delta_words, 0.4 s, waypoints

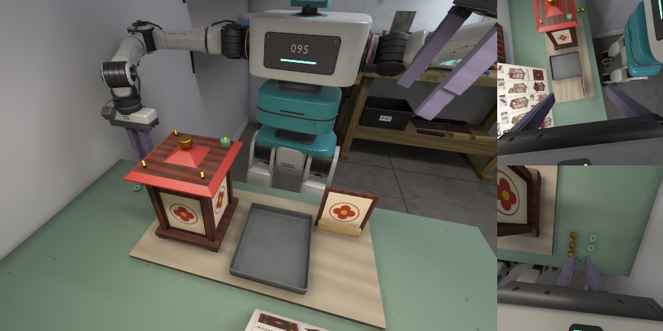R -325 441 594, 0 100 0, -96 0 26, 23. L 281 143 378, -30 95 9, 29 0 96, 128. Base. Camera 552, 0 62 78, 100 -1 0

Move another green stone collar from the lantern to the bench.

R left 28 down 79 away 31 tipaway 0 close 6 L right 0 tipaway 0 B500500500
